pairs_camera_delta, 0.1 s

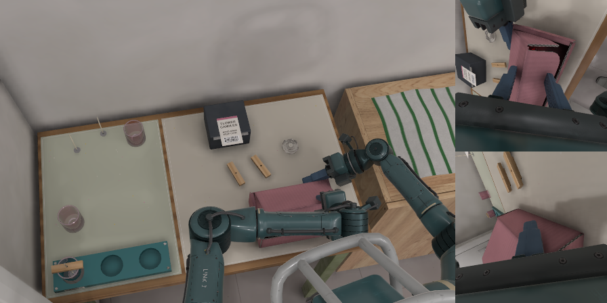R 221 82 1428, -84 38 38, 50 29 81, 0. L 238 143 1292, -12 -4 99, 15 99 6, 47. Base. Camera 1353, 2 -46 -89

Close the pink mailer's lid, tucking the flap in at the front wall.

R: position x=+0 y=+0 z=+0 grip=+1 | L: position x=-1 y=+0 z=+10 rotation rx=+0.1 ry=-0.2 rz=+0.0 | base forward=+0 left=+0 turn_left=+0.0
